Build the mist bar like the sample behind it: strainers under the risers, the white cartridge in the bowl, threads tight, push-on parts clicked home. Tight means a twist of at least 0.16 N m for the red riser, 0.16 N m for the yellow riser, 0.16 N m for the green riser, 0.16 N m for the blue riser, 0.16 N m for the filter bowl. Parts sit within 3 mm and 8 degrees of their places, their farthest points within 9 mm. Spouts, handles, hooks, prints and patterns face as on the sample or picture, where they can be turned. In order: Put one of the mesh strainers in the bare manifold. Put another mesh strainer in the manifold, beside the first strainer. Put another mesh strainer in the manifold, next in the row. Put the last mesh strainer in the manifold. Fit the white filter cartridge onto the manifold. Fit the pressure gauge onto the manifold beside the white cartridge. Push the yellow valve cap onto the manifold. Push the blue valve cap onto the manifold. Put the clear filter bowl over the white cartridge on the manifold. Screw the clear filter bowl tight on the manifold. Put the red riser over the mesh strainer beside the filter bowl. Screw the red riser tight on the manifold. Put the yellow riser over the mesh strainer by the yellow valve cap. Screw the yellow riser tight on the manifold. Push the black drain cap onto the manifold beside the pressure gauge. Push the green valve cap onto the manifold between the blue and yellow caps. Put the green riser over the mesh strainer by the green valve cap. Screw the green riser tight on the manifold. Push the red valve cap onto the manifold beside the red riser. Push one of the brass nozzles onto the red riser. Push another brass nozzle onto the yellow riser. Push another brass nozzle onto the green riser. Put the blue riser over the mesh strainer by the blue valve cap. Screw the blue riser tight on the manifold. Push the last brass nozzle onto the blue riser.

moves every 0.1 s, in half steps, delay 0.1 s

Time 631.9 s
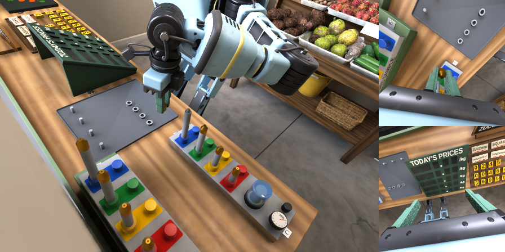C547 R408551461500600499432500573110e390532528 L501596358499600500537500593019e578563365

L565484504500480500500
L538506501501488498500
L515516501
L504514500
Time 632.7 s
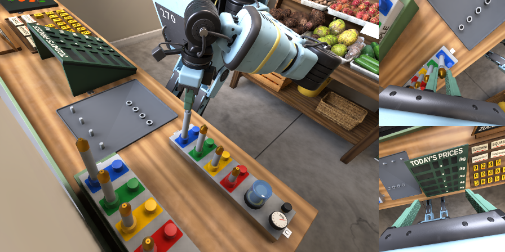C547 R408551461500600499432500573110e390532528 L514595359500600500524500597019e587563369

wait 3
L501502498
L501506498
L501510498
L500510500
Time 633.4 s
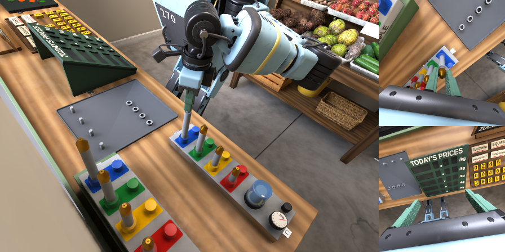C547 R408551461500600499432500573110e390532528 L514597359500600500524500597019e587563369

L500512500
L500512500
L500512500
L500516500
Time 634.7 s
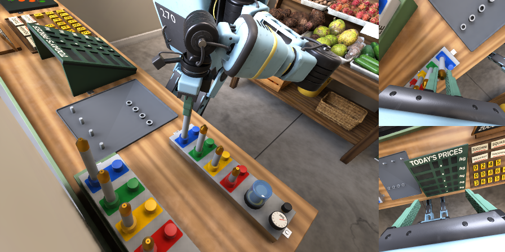C547 R408552461500600499432500573110e390532528 L514601359499600500525501597019e588564369

L503502499
hold
hold
L499496502
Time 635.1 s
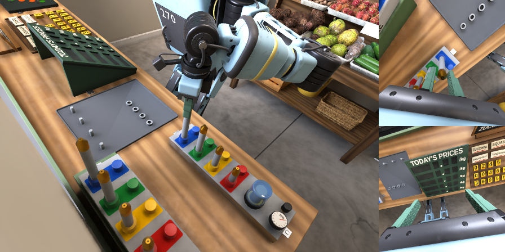C547 R408551461500600499432500573110e391532528 L514601359499600501525499597029e588564369

L498480499
L498462499e493486496
L500460500e495484497
L500468500
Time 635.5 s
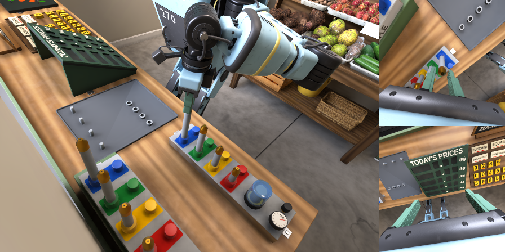C547 R408551461500600499432500573110e390532528 L514595359499600501525500597029e587562369

L500482500
L500494500
hold
L500500500500500500471
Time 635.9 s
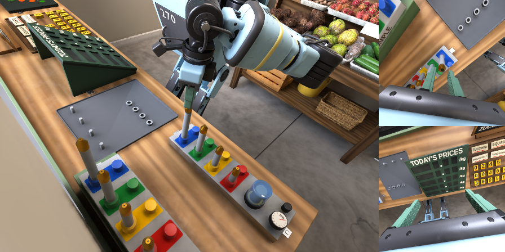C547 R408551461500600499432500573110e390532528 L514592359499600501525499597029e587562369

hold
hold
hold
L500502500
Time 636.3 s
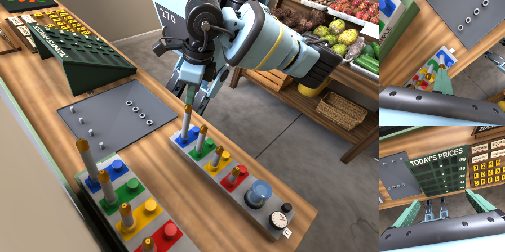C547 R408551461500600499432500573110e390532528 L514592359499600501525499597000e587562369

L500506500
L500512500
L500518500
L500520500
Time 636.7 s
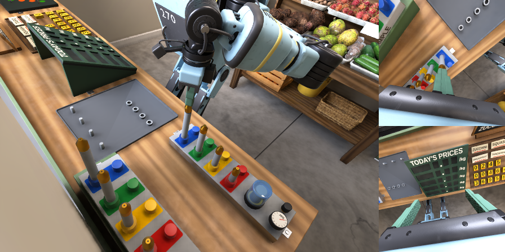C547 R408551461500600499432500573110e390532528 L514594359499600500525500597000e587562369

L500526500
L500534500
L502536501
L503538499
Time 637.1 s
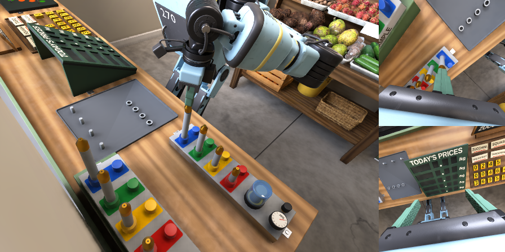C547 R408551462500600499432500573110e390532528 L514594359498600499525501597000e588562369

hold
hold
L503540499
L503542499
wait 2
L501544498
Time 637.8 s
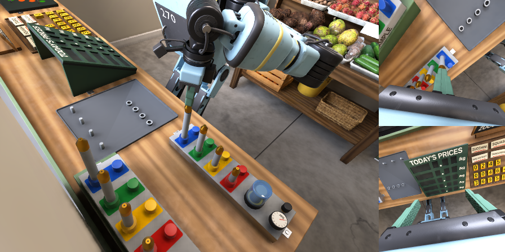C547 R408552462500600499432500573110e390532528 L514594359498600499524501597000e588562369

L497542501
hold
hold
hold
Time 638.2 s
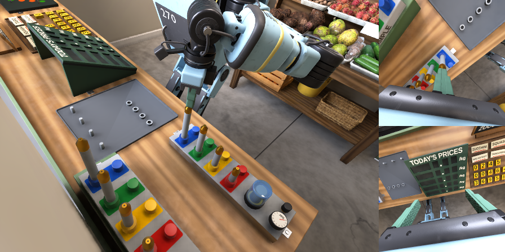C547 R408551462499600499432500573110e390532528 L515595359498600499524501597000e588562369

L495528502
L495516502
L493500505
L488484514502500501540
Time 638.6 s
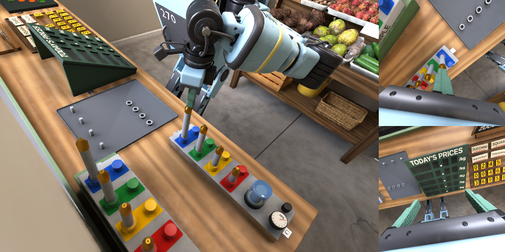C547 R408551461500600499432500573110e390532528 L515595359500600500524500597000e588562369

L475470539499500502540
L466464561500500500540
L458468577500500500540
L453472584500500500540e444480482
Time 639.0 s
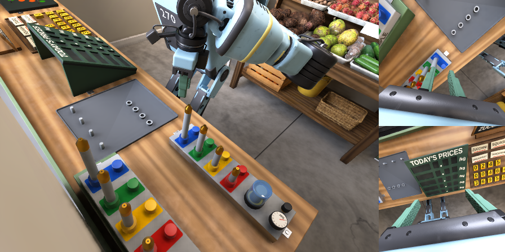C547 R408551461499600499432500573110e391532528 L509589368499600500524500597038e583561367

L452476585500500500540e434476484
L456480581503500499540e438466489
L468492562503500499536e456472493
L479502541e473488495
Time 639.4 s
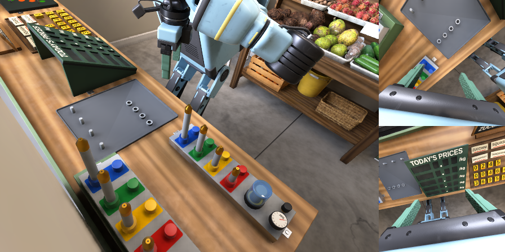C547 R408551461500600499432500573110e390532528 L499584387500600500524500597103e568555363

L490506520
hold
hold
hold
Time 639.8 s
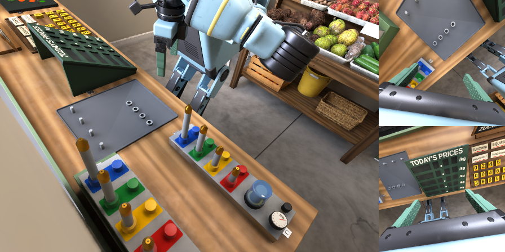C547 R408551461499600499432500573110e391532528 L497584389500600501524500597110e566554363

hold
hold
hold
hold
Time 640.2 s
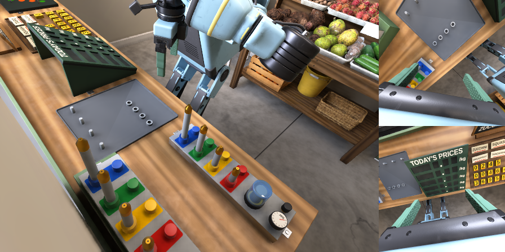C547 R408551461500600499432500573110e391532528 L497584389500600501524499597110e566554363

hold
hold
hold
hold
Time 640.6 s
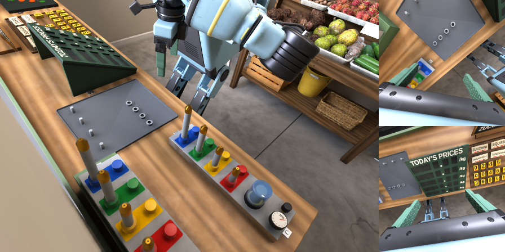C547 R408551461500600499432500573110e391532528 L497584389500600501524499597110e566554363

done
